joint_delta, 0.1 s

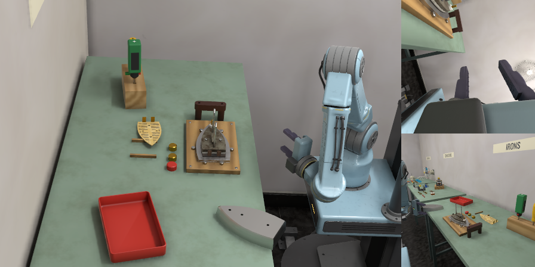R joints -49 29 19 130 -113 142 21, 318 176 90, 50 -87 0, 0 0 100, 50. Torso joints 375. Base. Camera 661 1701 1165, -5 -83 -56, -100 2 6

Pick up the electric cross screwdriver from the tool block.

R543482519505512461526512 B500500500
